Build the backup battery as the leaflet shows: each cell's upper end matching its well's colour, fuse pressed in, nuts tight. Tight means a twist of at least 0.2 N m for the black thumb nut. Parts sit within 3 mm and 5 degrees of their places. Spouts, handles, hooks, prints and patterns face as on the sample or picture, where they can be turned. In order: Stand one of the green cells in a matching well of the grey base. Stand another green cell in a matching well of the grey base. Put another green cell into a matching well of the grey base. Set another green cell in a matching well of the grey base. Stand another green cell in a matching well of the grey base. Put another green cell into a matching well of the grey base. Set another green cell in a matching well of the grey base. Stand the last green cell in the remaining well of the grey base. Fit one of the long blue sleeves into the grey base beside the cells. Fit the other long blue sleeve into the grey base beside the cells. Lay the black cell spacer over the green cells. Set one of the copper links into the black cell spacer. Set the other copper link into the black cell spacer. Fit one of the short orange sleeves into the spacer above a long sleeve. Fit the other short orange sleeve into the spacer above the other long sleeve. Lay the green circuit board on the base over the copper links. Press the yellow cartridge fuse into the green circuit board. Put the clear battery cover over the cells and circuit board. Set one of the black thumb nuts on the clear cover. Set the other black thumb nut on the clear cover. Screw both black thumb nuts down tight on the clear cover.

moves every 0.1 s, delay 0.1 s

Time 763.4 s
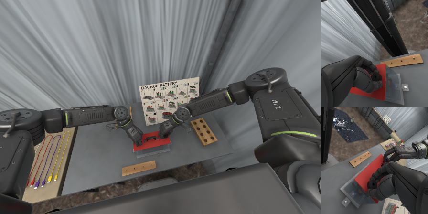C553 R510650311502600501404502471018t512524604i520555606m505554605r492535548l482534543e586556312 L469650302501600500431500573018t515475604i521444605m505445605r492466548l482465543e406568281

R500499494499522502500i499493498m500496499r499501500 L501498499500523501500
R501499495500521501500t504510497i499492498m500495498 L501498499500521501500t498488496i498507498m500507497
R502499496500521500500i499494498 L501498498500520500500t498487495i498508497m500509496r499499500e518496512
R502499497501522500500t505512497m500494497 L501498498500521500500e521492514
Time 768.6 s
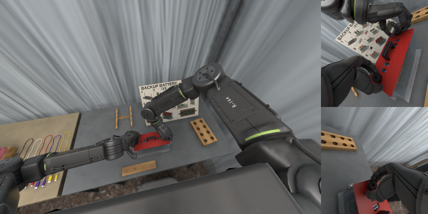C553 R510650311500600500578500437030t512518604i520561605m505560605r491534555l482533550e544558318 L468650302500600500469500405029t513482605i520440605m506440606r492466555l482467550e392588252

R502500497500507500500t500504500i500495500m500495500 L503500500500507500500t500494500i500504500m500506500
R502500497500525501500i500495500m500495500e515503501 L503500500499523500500i500504500
R502500498500543501500t500504500i500495500m500496500 L503500500499541500500i500504500
R502500499500557500500t500502500i500499500m500499500e536505501 L502500499499555500500t500497499i500501500m500502499e489454527
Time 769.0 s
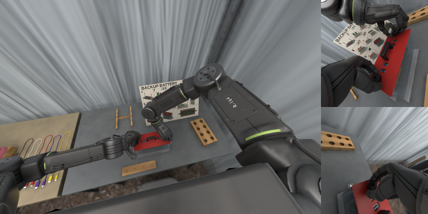C553 R510650311500600500572500430024t512520604i520557605m505556605r491534555l482533550e546558318 L469650302500600500460500408022t513478605i520443605m506444606r492466555l482467550e392587253

R502499500499561500500t502508498i500498499m500497498r500500499l501500499 L502499499500558499500t501491497i500503499m500505498r500500499l501500499
R502499500499553500500t503515496i499495498m500495497r500500497l501500498 L500498500501550499500t501484495i499505498m499507497r500500497l501500498
R502499499499542500500t503518495i499493498m500494497 L500498501501539499500t500482494i499506498m500508497e514445546
R502499498500533500500t503516495l501500498e531507495 L500498500500531499500m500508497l501500498
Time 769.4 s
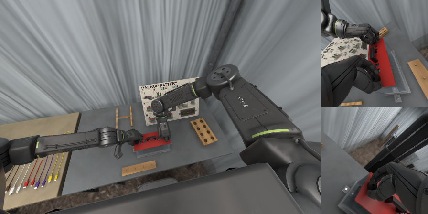C553 R510650311500600500516500401019t511522604i520554605m505553604r491534554l482533549e559559318 L470650301500600499414499449018t514476604i519446604m505445605r492466554l482467549e390571263

R502499498500530500500t504517495i499492498m499493498r500500498l501500498 L500498501500527500500r500500498l500500498e526451543
R502499498500532501500i499493498r500500498 L500498503501529501500t498483494r500500498e516482522
R502499498500541501500r500500498l500500498 L500498502501537501500r500500498l500500498
R502499498500550500500r500500498l500500498 L501498501501548500500t495484495i500506499r500500498
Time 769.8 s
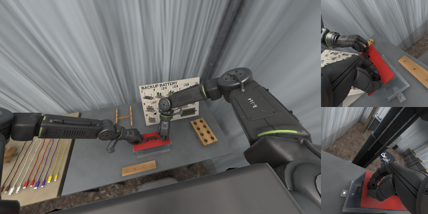C553 R510650311500600500479500402018t510523604i520553605m505552604r492534552l483533547e568561316 L469650301500600499402500481017t516475604i519446604m505446605r492466551l482467546e396557275

R502499499500558500500 L501498500499556499500
R502499499500561500500t507517495r500500498l500501498 L502498500499559498500t494485495r500500498l500499498
R502499498500558501500e537496485 L503498500499556499500e530513522
R502499498500552501500e527493489 L503498500499550499500
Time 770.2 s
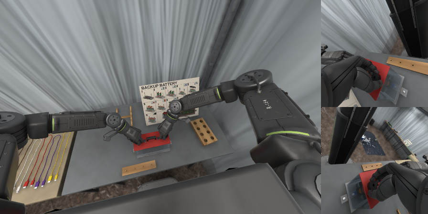C553 R510650311501600501426502432017t509523604i520553605m505553604r492533550l482533545e581560313 L469650302499600500408499538017t516475604i520446605m506445605r492466549l482467545e399566276

R502499498500546501500r500501499l500501499e510482498 L503498500500544500500
R502498496499538502500e505486500 L503498500500537500500t495485495r500499499l500499499e528499520
R501498494498531503500i498490497r500501499e517507490 L503498500500531500500
R500498495498527502500e529529479 L503498500500528500500
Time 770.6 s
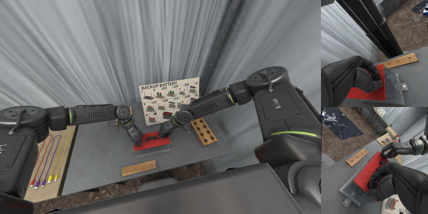C553 R511650312502600501402502481017t511524604i520555605m505553604r492534548l482534543e587556312 L469650302500600500439500579017t515475604i520446605m506445605r492466548l482466543e408567283

R501499496500526501500e532539473 L503498500500526501500
R501499496501529500500i499492497r500501499l500501500 L503498499500528501500t494485495r500499499e525495515
R501499496501540500500 L503498499501538500500e535487521
R502499497501552500500 L503498499500549500500e543484523
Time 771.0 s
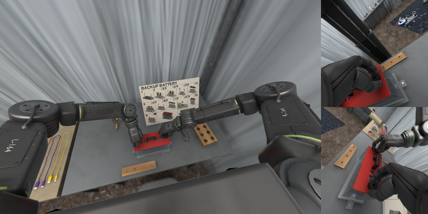C553 R510650310501600499401501512017t509524604i519554605m504553605r492535547l482535543e596566303 L468650301500600500467500594017t515475604i521446605m506444605r492465547l482465543e415566287

R502499498501561500500 L503498499500558500500
R502498498501560501500t509516496i499493498m500492497r499501500 L503498499500557501500e543488517
R501498497502544501500 L503498498500541501500t495487496r499499500
R501498497t507514496i499490498
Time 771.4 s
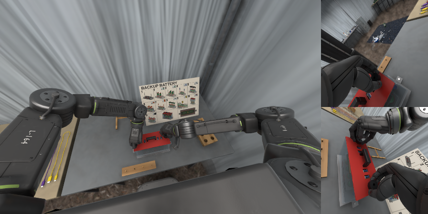C553 R510650310501600499426502567017t510525604i519555605m504554605r492536547l482535543e600583293 L468650302501600500525500597017t513475604i520446605m506444605r492465547l482465543e427561293

hold
Lt495490496i499504498m500508497
R500499497500501500500
Rt504513496i498489496 Lt496491497i499503499m499507498
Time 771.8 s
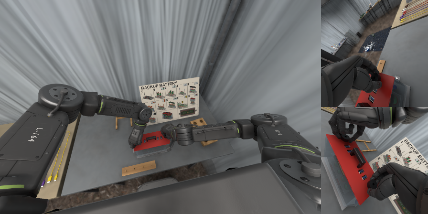C553 R511649311500600500441500581017t512525604i520556606m504554605r491536547l481535543e598587291 L468650302500600500543500590017t513475604i520446605m506444605r491464547l482465543e431560295

Rt503511497i498490497m500493497 Lt497487496i498506499m499509497
R500499497500499500500t502505499i499495499m500497499 L502498497t498494498i499503499m500505498
R499499498500496500500t500501500i501500500m500501500 L501498497501497500500t500501500i501500500m501500500
R499499498500483500500t500499500i501501500e504486506 L501498496501484500500i501499500m500499500
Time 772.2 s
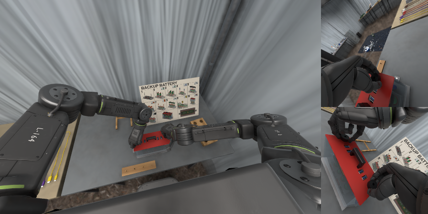C553 R510649311500600500441500581018t512524604i519556606m504554605r491536547l481535543e598587291 L468650302500600500543500590018t513475604i520446605m506444606r491464547l482465543e431560295

R499500498500464500500t500499500i500502500m500502500 L501498497501466500500t500501500i500498500m500498500
R499500498500448500500t501498500i500502500m500502500 L500499498500450500500t499501500i500498500m500498500e470505489
R499499498500439500500t501497500i500503500m500503500e496448532 L499500498500442499500t499502500i500497500m500496500
R499498499500445501500t500496500i500504500m500503500 L498500499500446499500t500503500
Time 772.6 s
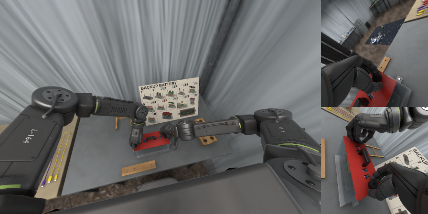C553 R510650311501600500418501557023t512523604i520559606m504557605r491536547l481535543e599581294 L468650302500600501513499599023t513478604i521443605m506442606r491464547l482465543e425561294

R499498501500457502500 L498499499500457499500i500499500
R500498502500468501500r500500501l500500501 L499499499500468500500t500501500i500501500
R501498501500473500500t500499500i500499500m501500500r500498503l500499503 L500499498500474500500t500501500i499500500r500500501l500500501e483501491
R502499502501476499500m501500500r501497504l501498505e463456528 L500499498500476500500i499499500m499501500r500502505l500502505
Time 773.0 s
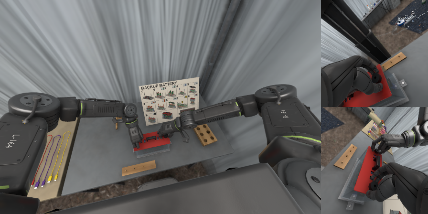C553 R510650310500600500400500505030t512519604i520562606m504560605r491536547l481535543e594564305 L468650302500600501460499592028t513481604i521442605m506439606r491464547l482465543e415562289

R501500504501472499500m501500500r500500504l500499503 L499500499500471499500i499498500r500501504l500501504
R500500502501461499500r500500503 L499500499500461499500l501502503
R499498497499449500500r500500502l500500501 L500499499500452499500r500502503l501501502e470495480
R500498496498441501500r500500502 L500499499500445500500r500502503l501501502
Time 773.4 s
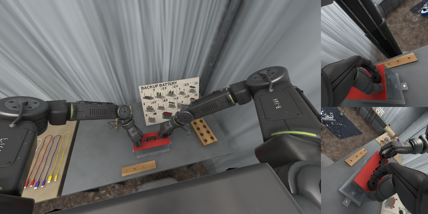C553 R510650312502600502404502472029t512519604i520561606m505560605r491535552l481534547e587557311 L468650302500600501432499573028t513481604i520440605m505440606r491465551l482467547e408562285

R499498496498439501500i500499499r500500502 L500499499500443499500e469493476
R499498497499444501500l501500501 L499499498500447499500r500500502l500500501e473497477
R499498498499450500500 L499499498501453499500l500500501e482493485
R499499498500457500500r500500501 L500499499501458499500r500499501e498480501
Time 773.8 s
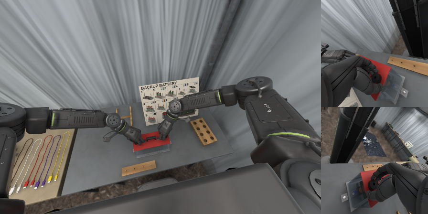C553 R510650311500600501442501419029t512519604i520560605m505560605r492534554l482534548e580565312 L468650302499600500402499519028t513481604i520440605m505440606r491467554l482468549e398559278

R500499498500465500500i500500501l500499501e469499509 L502499498500467499500
R501500499500472500500 L504498497499474498500
R501500499500477499500 L504498497499479498500
R500499499500479499500e478498505 L501499498500479499500
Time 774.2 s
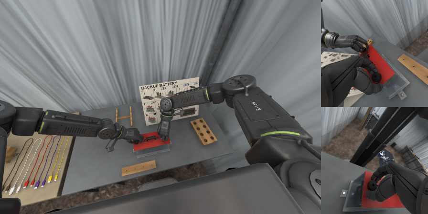C553 R510650311500600500482500402029t512519604i520560606m505560605r492534555l482533550e570566315 L468650302499600500402499478029t513481604i520440605m505440606r491466555l482468550e397554277

R499499498500479499500 L498500499501479500500
R500499499500478500500 L498500499501479500500
R500500499500468500500e469491505 L500500500501469500500
R501500499500454500500e453481507 L501500500501456500500
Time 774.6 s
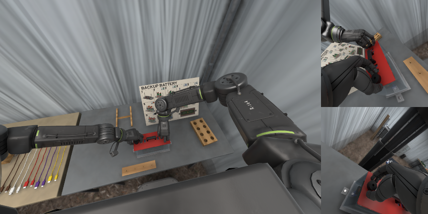C553 R510650311500600500507500400029t512519604i520560606m505560605r492534555l482533550e564565317 L469650301500600500410500456029t513481604i520440605m505440606r491466555l482468550e390567266

R501500499501443500500e444475506 L500500500501444500500
R500499499501439500500 L498499501502440500500
R501498499500453499500 L498498501502453500500
R501499500500473499500 L500498500502472500500
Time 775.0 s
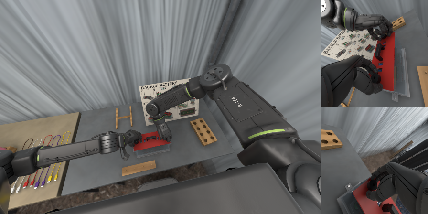C553 R510650311499600501560501420029t512519604i520560606m505560605r492534555l482533550e549558319 L469650301500600499447499415028t513481604i520440605m505440605r491466555l482468550e390583254

L502499500501488500500
hold
hold
hold
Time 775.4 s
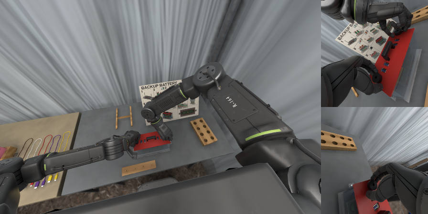C553 R510649311500600500577500437029t512519604i520560606m505560605r492534555l482533550e545557318 L468650302500600501469501405029t513481604i520440605m505440606r491466555l482468550e392589252

R501499497500502500500t501504500i500494500m500495500 L501500499500503500500t500496500i500503500m500505499
R502500497500507500500t501505500e503499500 L502500499499507500500t500495500i500504500m500506499
R502500497500524500500m500495500 L503500500499524500500m500505500
R502500498500543500500t500501500m500500499e524505501 L502500499499541500500t500499500i500504500
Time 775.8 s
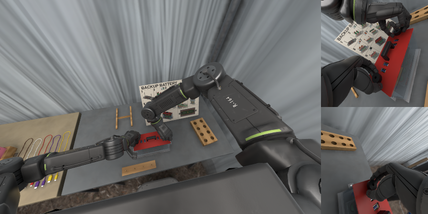C553 R510649311500600500576500435023t513521604i520556606m505557605r492534555l482533550e545557318 L469650302500600500466500406023t513479604i520442605m505443605r491466555l482468550e392588252

R501500499500556500500t501508498i499496498m500498498r500500499l501500499 L502499499500555500500t500496499i500501500m500501499
R502500500500561500500t502515496i499493498m500495498r500500497l501500498e543505499 L502499499500559499500t500489497i500503499m500504498r500500498l500499499
R502499500499556500500t504518495i499492497m500493498 L502499500500553499500t500483495i499506498m500507497l501500498
R503499499499548501500t504518495i499490497l501500498 L501498501500544499500r500500497l501499498e516440552
